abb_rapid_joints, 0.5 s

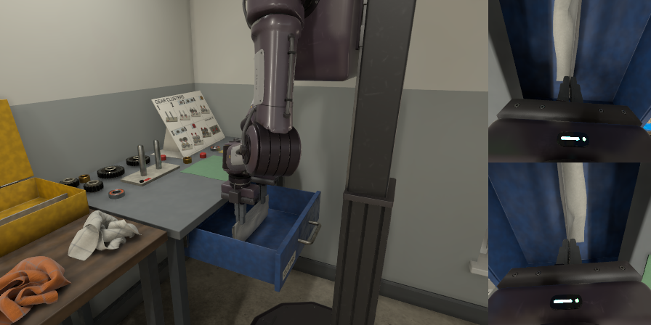R joints 59 27 -126 98 -42 -34 66, 248 -116 752, 0 0 -100, 100 0 0, 2. L joints -9 19 -47 94 -22 -73 -19, 249 44 752, 0 0 -100, -100 0 0, 2. Torso joints 866. Base. Camera -155 800 1237, 43 -84 -32, -89 -46 -1
T_ROB_R: MoveAbsJ [58.5,26.7,-126.3,97.7,-41.6,-33.9,65.6], vmax, fine, tool0;
T_ROB_R: g_MoveTo 2.3;
T_ROB_L: MoveAbsJ [-8.5,19.1,-47.1,94.0,-21.7,-73.0,-19.4], vmax, fine, tool0;
T_ROB_L: g_MoveTo 2.1;
Set_torso [866.2];
Set_base [0.0,0.0,0.0];

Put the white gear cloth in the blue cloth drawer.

T_ROB_R: MoveAbsJ [50.9,26.2,-126.3,93.6,-35.8,-37.6,60.6], vmax, fine, tool0;
T_ROB_R: g_MoveTo 3.9;
T_ROB_L: MoveAbsJ [-7.2,22.0,-56.2,89.9,-14.6,-66.9,-17.8], vmax, fine, tool0;
T_ROB_L: g_MoveTo 0.1;
Set_torso [865.1];
Set_base [-0.2,0.0,0.0];
